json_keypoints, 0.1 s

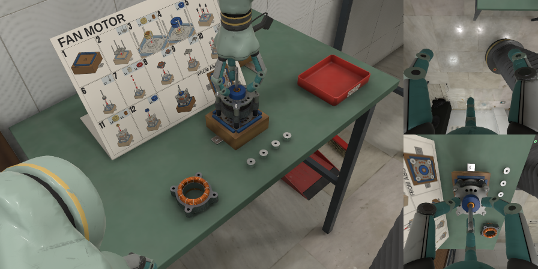R 574 -273 139, 0 0 -100, -51 86 0, 46, tips 0 -31 146, 27 16 146, -27 15 146. L 539 290 231, 0 0 -100, 0 -100 0, 142, tips 0 82 147, 71 -41 147, -71 -41 147. Base. Camera 377 362 676, 29 -63 -72, -93 -35 -7
{"right": {"points": [574.1, -273.4, 259.3, 591.0, -301.2, 139.2, 557.4, -244.8, 139.4], "thumb": [0.0, -30.7, 146.4], "index": [26.8, 15.6, 146.3], "middle": [-27.0, 15.1, 146.3]}, "left": {"points": [539.6, 290.1, 351.2, 539.4, 209.0, 231.2, 539.4, 371.1, 231.1], "thumb": [0.0, 82.0, 146.6], "index": [71.1, -41.1, 146.5], "middle": [-71.1, -41.0, 146.5]}, "base": [0.0, 0.0, 0.000]}

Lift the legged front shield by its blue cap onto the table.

{"right": {"points": [574.0, -273.7, 243.9, 591.1, -301.5, 123.8, 557.4, -244.9, 124.0], "thumb": [0.0, -30.6, 146.1], "index": [26.8, 15.8, 146.3], "middle": [-27.2, 15.0, 145.9]}, "left": {"points": [539.3, 290.2, 351.2, 539.3, 209.1, 231.3, 539.3, 371.2, 231.1]}, "base": [0.1, 0.1, 0.000]}
